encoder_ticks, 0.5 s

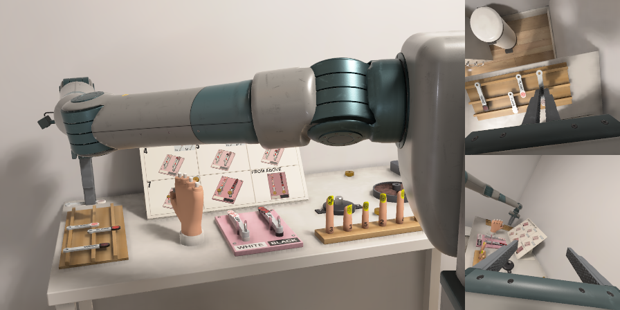R joints 36 25 -4 130 -94 70 -33, 546 -79 342, 35 94 -7, 87 -29 40, 128. L joints 57 78 -50 60 81 -93 -94, 487 801 63, 0 0 -100, 96 28 0, 11. Torso joints 623. Camera -738 311 498, 96 11 -26, 10 -99 -4
2462,2338,2004,3526,978,2848,1672,128,2698,2932,1476,2729,2967,993,976,11,623

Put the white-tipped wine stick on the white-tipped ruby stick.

2462,2338,2005,3527,978,2848,1672,128,2727,2967,1502,2835,2976,920,1182,0,623
